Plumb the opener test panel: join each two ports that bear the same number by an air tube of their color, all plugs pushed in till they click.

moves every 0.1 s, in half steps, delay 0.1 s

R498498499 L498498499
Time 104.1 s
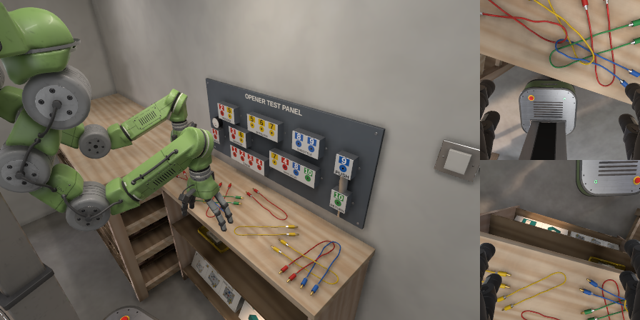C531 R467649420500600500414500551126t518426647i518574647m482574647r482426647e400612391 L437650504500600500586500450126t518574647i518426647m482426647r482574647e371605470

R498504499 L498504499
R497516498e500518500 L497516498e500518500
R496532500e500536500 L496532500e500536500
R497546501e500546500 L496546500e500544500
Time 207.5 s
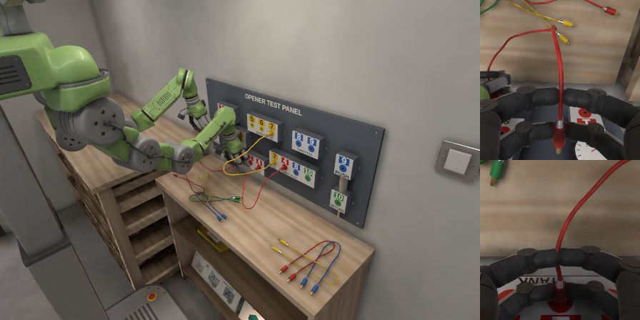C531 R488674534516598514432500574000t518495628i518504629m482511628r482489628e441619459 L452638551517597515433500574000t518508630i518493630m482489629r482512629e383609504

hold
R509494505t500517486i500472474m500471477r500529477 L503496499
R500498500t500506495i500486489m500483490r500517490 L503492495
R500498500t500492501i500506499m500501500r500499500 L504488493
R500496500t500487503i500514502m500507502r500493502 L504486493
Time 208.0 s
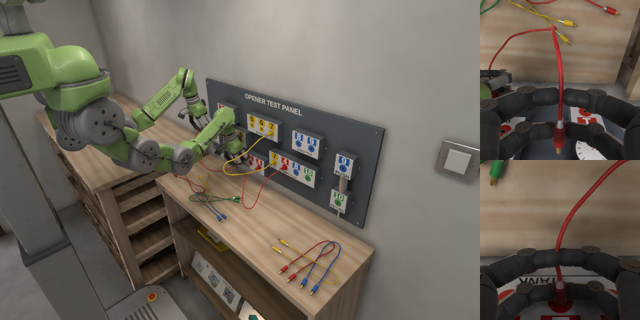C531 R488674534517597515432500574000t519495628i518504629m482511628r482489628e440620458 L452637550517597515433500574000t518508630i518493630m482489629r482512629e383609504

R496484495t500486504i500516503m500508502r500492503 L504482493
R487470487t500491502i500512503m500508502r500493503 L507478492
R462456466499500502500t500498500i500504501m500503501r500497501 L510474492
R439450446496500502500r500500499 L512472491
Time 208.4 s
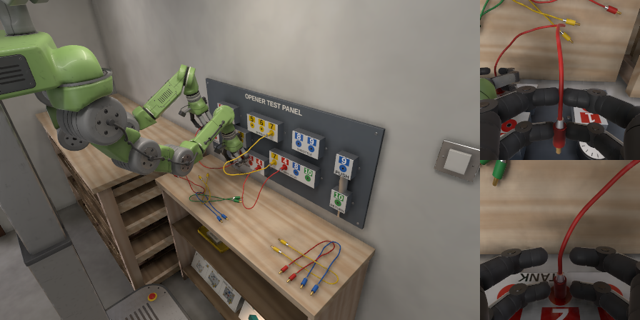C531 R488671533516598515432500574021t519481631i518518631m482518630r482482631e439621457 L454634550517597515433500574000t518508630i518493630m482489629r482512629e384607504

R417470428490502508500m500499500r500501500 L514474492
R404496418486502515500r500501500 L514478496
R407516422482502519500 L512488500
R418520431482502519500 L511496504
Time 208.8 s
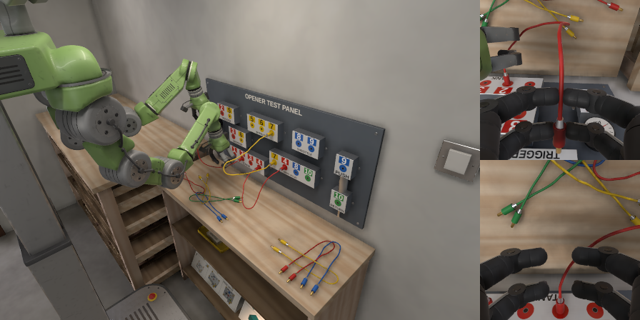C531 R471665519511599510433500574021t519482630i518519631m482519631r482481631e431628447 L457629548517597515433500574000t518508630i518493630m482489629r482512629e387603505

R439518450486502515500 L510498506
R461512468489502510500 L508498507
R482506483
R492502493 L500498500
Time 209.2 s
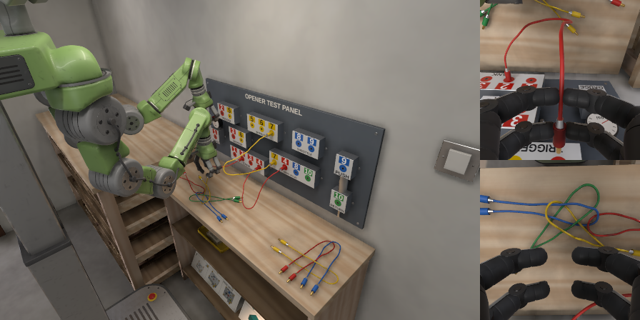C531 R458668508501600501434500575021t519482630i518519631m482518631r482482631e426630441 L459628550516598515433500574000t518508630i518493630m482489629r482512629e389602506

hold
hold
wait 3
L497496498
hold
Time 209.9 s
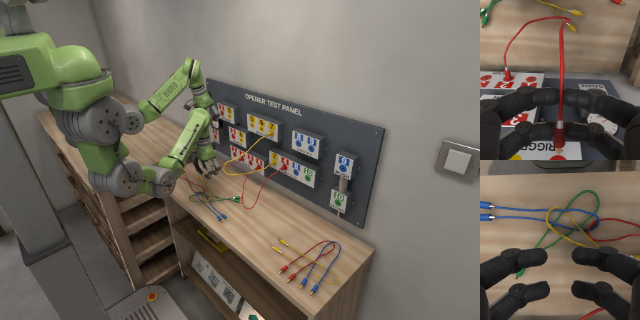C531 R457669507500600499434501575021t519482630i518519631m482518631r482482631e426630440 L460628550517597515433500574000t518508630i518493630m482489629r482512629e389602506

hold
hold
L510498506
L520496514
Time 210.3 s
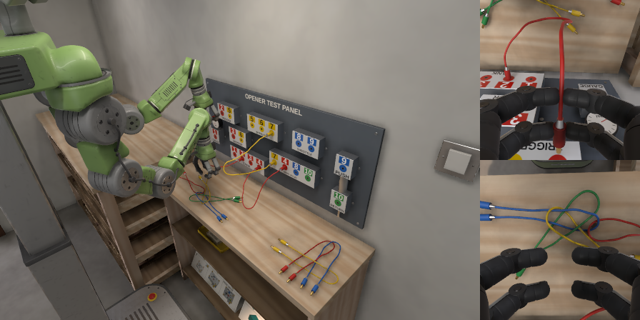C531 R457669507500600499434501575021t519482630i518519631m482518631r482482631e426630440 L460628550517597515433500574000t518508630i518493630m482489629r482512629e389602506

L520496517
L515498514
L513498510
L509496508
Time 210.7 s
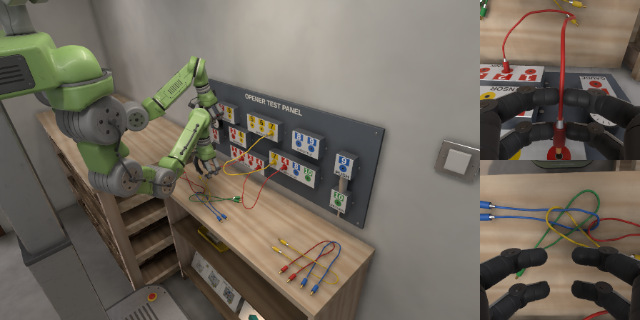C531 R457669507500600499434501575021t519482630i518519631m482518631r482482631e426630440 L464628554516598515433500574000t518508630i518493630m482489629r482512629e393600509

Re499494497 L504498505
L503496502
L503492502
L503486502
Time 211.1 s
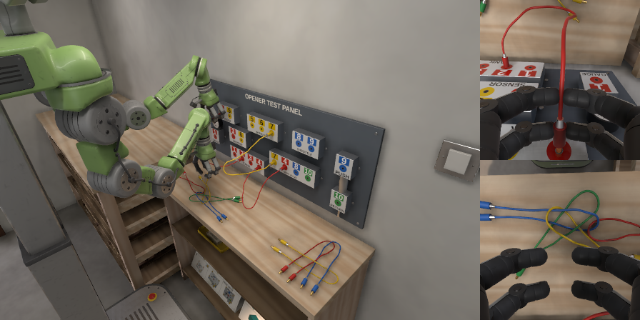C531 R457669507500600500434501575021t519482630i518519631m482518631r482482631e426629440 L465627555517597515433500574000t518508630i518493630m482489629r482512629e395599510

L505482503
L507482504
L505486503
hold
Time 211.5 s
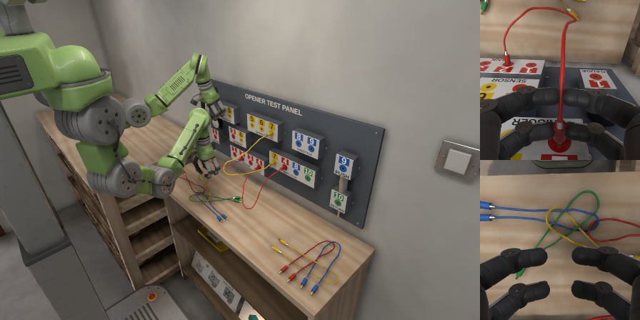C531 R457669507500600499434501575021t519482630i518519631m482518631r482482631e426629440 L466625556516598515433500574000t518508630i518493630m482489629r482512630e396597511

L503496502
L503500502
L503500502
hold
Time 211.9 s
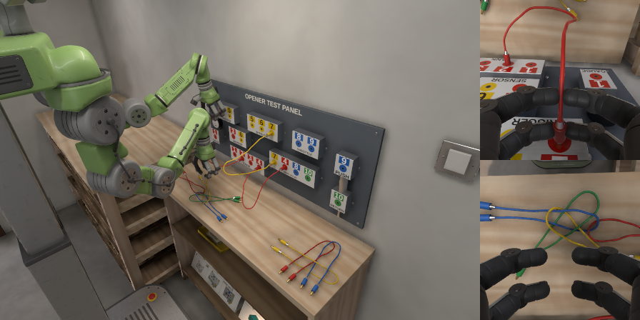C531 R456669507500600499434501575021t519482630i518519631m482518631r482482631e426629440 L466625556517598515433500574000t518508630i518493630m482489629r482512630e396597511

L503498502500500500500
hold
hold
L500500500507500492500t500488492i500520487m500517489r500482489
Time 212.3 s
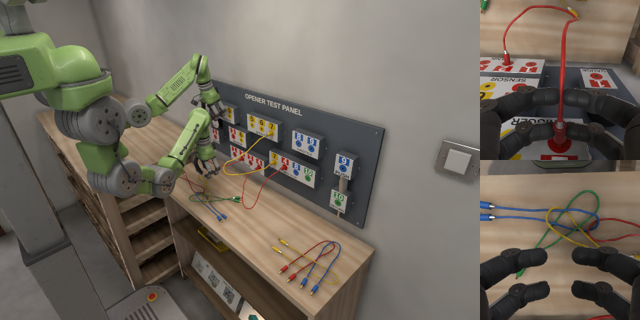C531 R457669507500600499434501575021t519482630i518519631m482518631r482482631e426629440 L466626556517598515433500574000t518508630i518493630m482489629r482512630e396597511

L500504500513502487500t500481486i500529477m500527480r500473479
L502504501t500477481i500533469m500532473r500468472
Li500533469m500532473r500468472
L506494506m500531473
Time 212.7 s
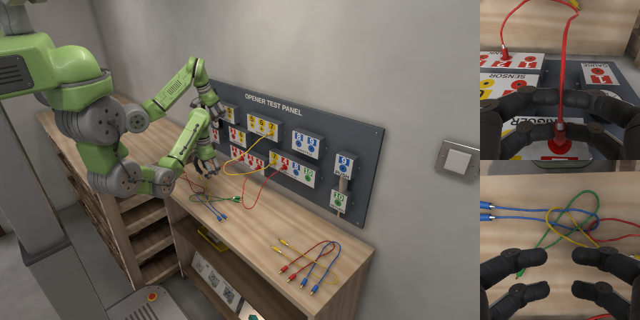C531 R457669507500600499434501575021t519482630i518519631m482518631r482482631e426629440 L467627556522595520433500575000t518507629i518494629m482490629r482511629e394602509

L511494509t501479484i500532472
L513492513t501479485i500532473r500468473
L515490514
L516490516
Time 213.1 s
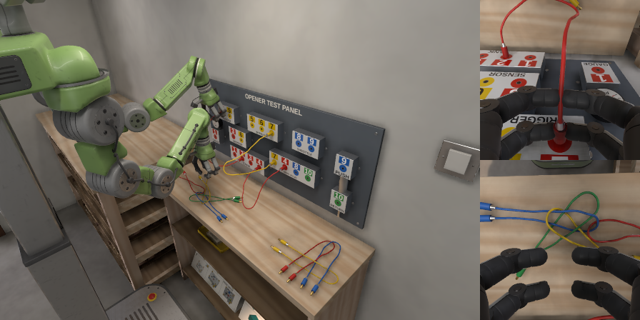C531 R456668506500600500434501575021t519482630i518519631m482518631r482482631e426629440 L468626557522596519433501574000t518507628i518494628m482490628r482511629e395601510

L515490514
L512488512
hold
hold
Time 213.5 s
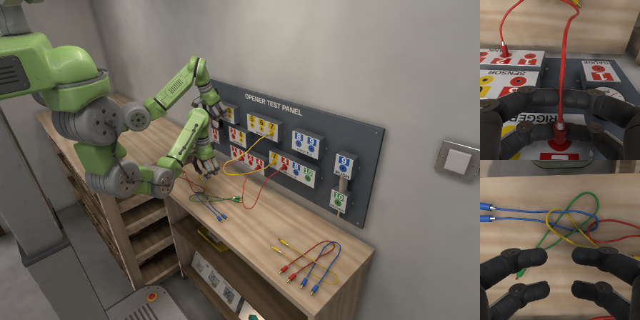C531 R456668506500600500434501575021t519482630i518519631m482518631r482482631e426629441 L468627557522596519433501574000t518507628i518494628m482490628r482511629e396601511

hold
R512502488t500498500i500502500m500502500r500498500 L504494505t501481486i500530476m500529477r500471477
R521502473500504500500 L497498498t501492494i500516489m500516489r500483489
R531502447500518500500 Lt500506501i500496500m500499499r500500499
R541500422500530500500 L498496496t499511503i500488503m500492502r500507502
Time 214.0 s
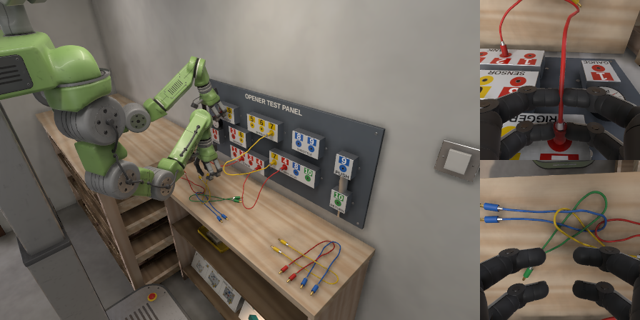C531 R459669503500600500436500577024t519480630i518520631m482520631r482480631e426630438 L468627557523595520433500575000t519508628i518495628m482489629r482512629e395602510

R550498404500540500500 L492484493t499511503i500485503m500491503r500507502
R555498398500546500500 L483472485m500492502r500507502
R558498397500548500500 L462458466t500502501i500495501m500497501r500503501
R559498396498548499500e502504478 L442456449t500499500i500499500m500501500r500500501e458488468
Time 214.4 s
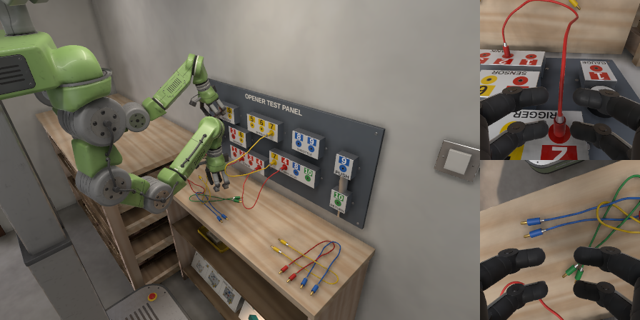C531 R471669482500600500463499593025t519480630i518520631m482520631r482480631e426632427 L466623555523595520433500575022t518519631i518481631m482481631r482519631e394601509

R558500395498548499500 L430500442i500501500m500502500r500499500
R558500397498548499500 L429558444m500501500
R561500397498548499500 L435596452499498502500
R563500398498548499500 L446610461498492503500
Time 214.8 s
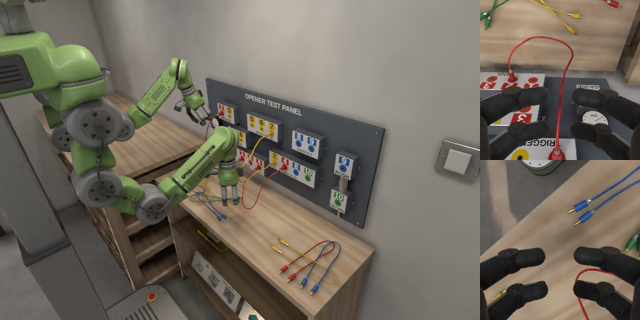C531 R484669460500600501498499600025t519480630i518521631m482520631r482480631e426634418 L451627543523595520433500574020t518518631i518481631m482482631r482518631e381606501

R564500399498548499500 L454618464494472506500
R564500399498548499500 L460616465490448508500
R566500395497548501500 L465618465485430510500
R566498395498548499500 L471616471482418508500
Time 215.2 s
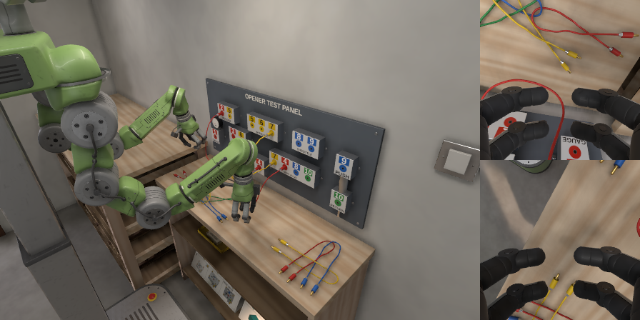C531 R498669438499600501533499594025t519480630i518521631m482520631r482480631e429634414 L442652536513597520415500553020t518518631i518481631m482482631r482518631e370621493

R565498397498548499500 L480618479481412505500
R565496397497548498500 L490618489480412502500
R561496404497544498500 L511606509479414499500
R553498415498536499500 L530586527481418496500
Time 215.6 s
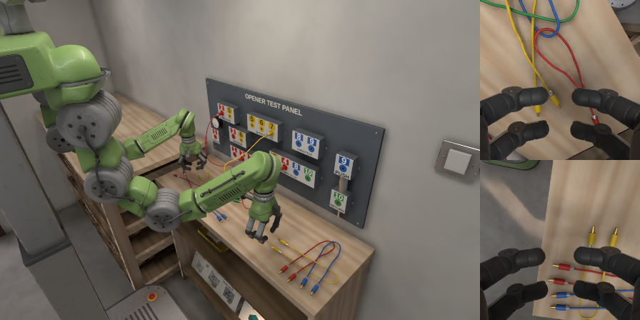C531 R512669415499600500564500577025t519480630i518521631m482520631r482480631e439633410 L438678532499600510400500491020t518518631i518482631m482482631r482518631e370630493

R539498437498522499500 L536550533487436495500
R523496460 L530520527491458495500
R507496481498502499500 L514502515496480495500
L501498505
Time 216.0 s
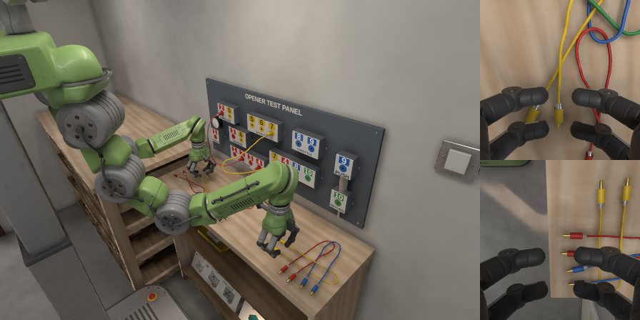C531 R520669404499600500574501567025t519480630i518521631m482520631r482480631e447632406 L446688538499600500413499452020t518518631i518482631m482482631r482518631e378631500

hold
L497498501501500498500
hold
hold
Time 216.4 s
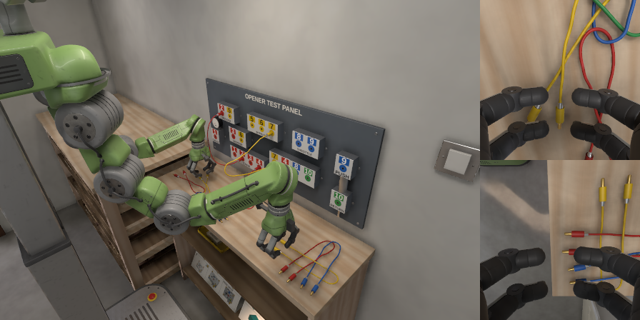C531 R520669403500600500574501567025t519480630i518521631m482520631r482480631e447632406 L446688538500600500413500451020t518518631i518482631m482482631r482518631e379631500

hold
hold
R495496501
L496498502
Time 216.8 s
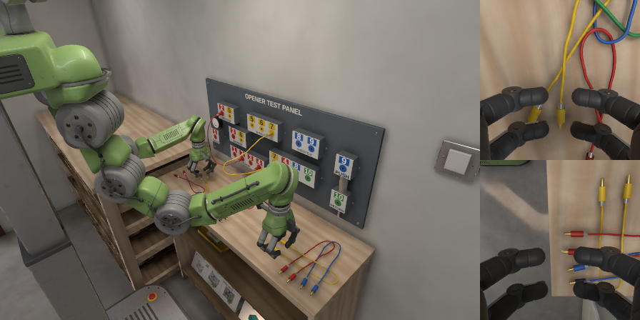C531 R520669403499600500574501567025t519480630i518521631m482520631r482480631e448632406 L446688538500600500413500451020t518518631i518482631m482482631r482518631e379631500

L496498502
hold
hold
hold
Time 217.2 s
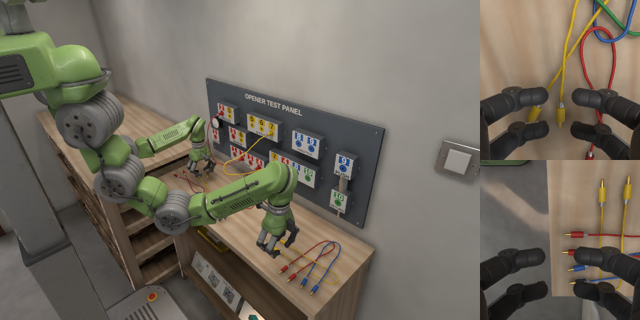C531 R520669404499600500574501567025t519480630i518521631m482520631r482480631e447632406 L446688538500600500413500451020t518518631i518482631m482482631r482518631e378631500

R497496501
L496500500498500499500t500501500
L494504503497500498500
L489514507495500497500
L485526510491500495500
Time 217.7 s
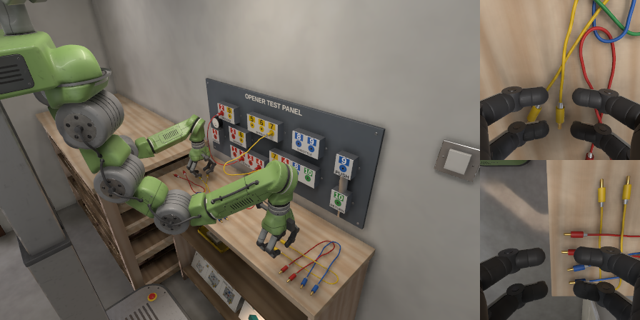C531 R520669404499600500574501567025t519480630i518521631m482520631r482480631e447632406 L445689538501600499413500451021t518518631i518482631m482482631r482518631e378631500

L485534510491502495500
L488536509
L490534506
L494524503
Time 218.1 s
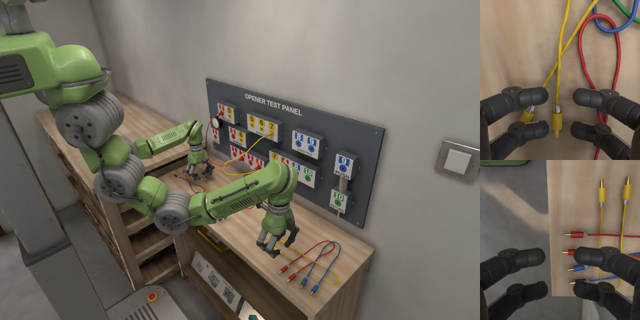C531 R520669404499600500574501567025t519480630i518521631m482520631r482480631e447632406 L443695540503600494413500451021t518519631i518482631m482482631r482518631e376633502

L494514499
L489508496
L485506494
L483506493
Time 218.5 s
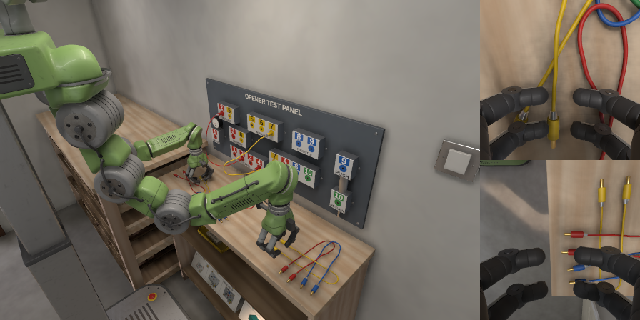C531 R520669404499600500574501567025t519480630i518521631m482520631r482480631e447632406 L442700540503600494413500451021t518519631i518482631m482482631r482518631e375634501

L483508493
L483508493
L487506495
hold
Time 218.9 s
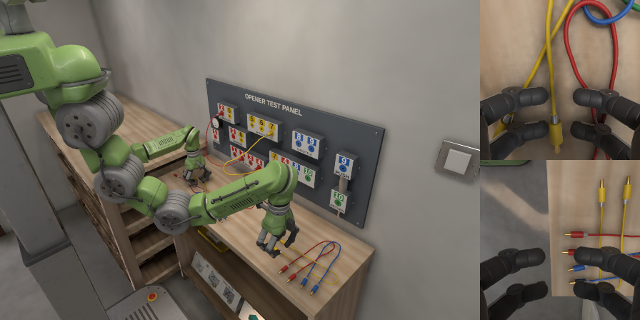C531 R520669404499600500574501567025t519480630i518521631m482520631r482480631e447632406 L439701539504600494413500451021t518519631i518482631m482482631r482518631e372635499

hold
L497502498r500501500
R497498501
L497502498500496500500t500495500i500505500m500505500r500496500
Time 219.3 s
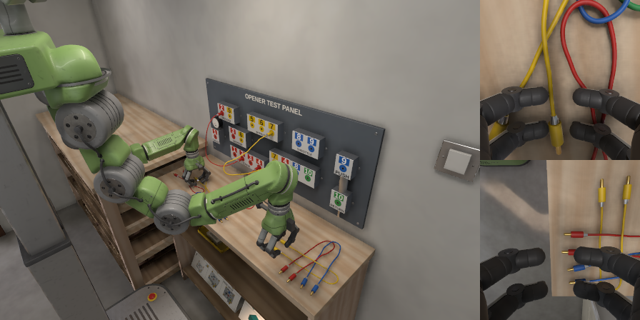C531 R520669404499600500574501567025t519480630i518521631m482520631r482480631e447632406 L438702538504600494413500451021t518519631i518482631m482482630r482518630e372635499

L497502501500490500500
L499500502498488499500i500505500r500496500
L499500502498492499500t500496500i500505500m500505501r500496501
Li500505500m500505500r500496500
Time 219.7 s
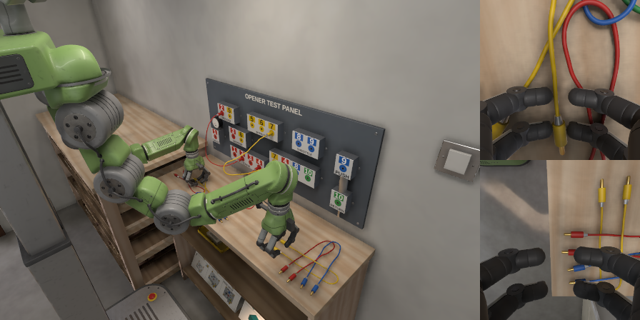C531 R520669404500600500574501567025t519480630i518521631m482520631r482480631e447632406 L438702538504600494415500447012t518514631i518486631m482486630r482514630e372635499

Lt500497500i500505500m500500501r500501500
Lt500496500i500505500m500499500r500501500
Lt500496500i500505500
Lt500496500i500505500m500499500
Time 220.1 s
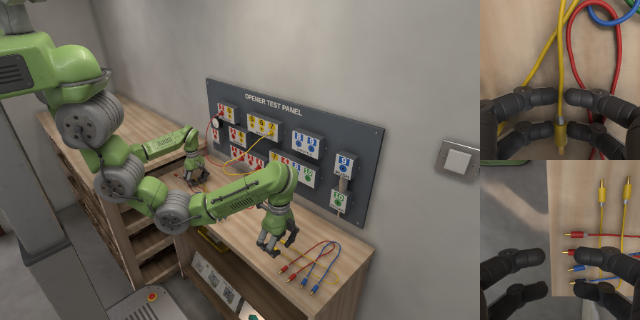C531 R520669404499600500574501567025t519480630i518521631m482520631r482480631e447632406 L438702539504600494416500445003t518510631i518491631m482487631r482514631e372635499

Lt500496499i500506499
Lt500495499i500506499
Lt500499498i500502498m500501500
Lt500495496i500508494m500506497r500494497
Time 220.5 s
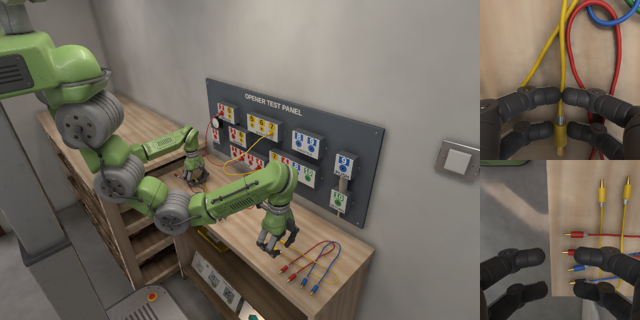C531 R520669404499600500574501567025t519480630i518521631m482520631r482480631e447632406 L438702539504600494416500446000t518508632i518493632m482487630r482514630e372635499

Lt500491493i500514490m500512494r500488494
Lt500489492i500518488m500516491r500484491
hold
Lm500514492r500486492
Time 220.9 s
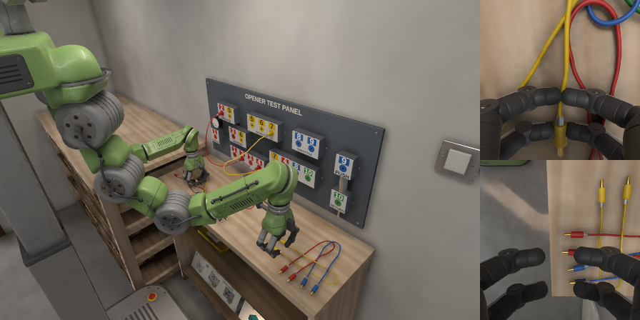C531 R520669404499600500574501567025t519480630i518521631m482520631r482480631e447632406 L438702539504600494416500446000t518508631i518494631m482489629r482512629e372635499

Li500516489
hold
L497496501
L497486498
L491476492
L478470482
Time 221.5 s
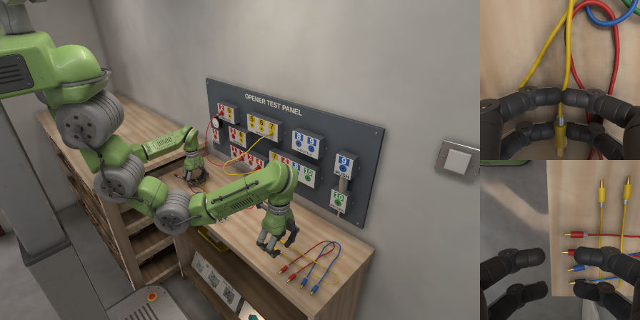C531 R520669404499600500574501567025t519480630i518521631m482520631r482480631e447632406 L438701538504600494416500446000t518508630i518495631m482489629r482512629e371635499

L471474478
L474484480
L482488487
L491482495
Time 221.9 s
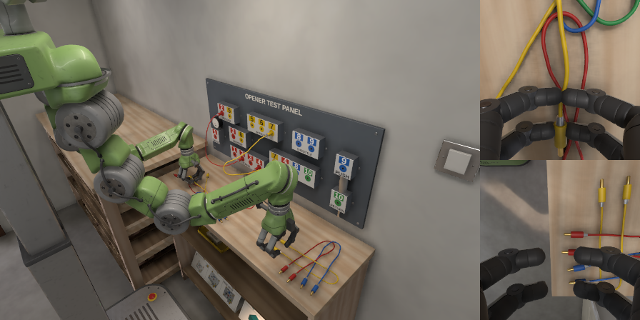C531 R520669404499600500574501567025t519480630i518521631m482520631r482480631e447632406 L433696534505600494416501446000t518508630i518495631m482489629r482512629e366637495

L498462499502504501500
L503434499503510502500
L505406499503516502500
L513384498502520504500
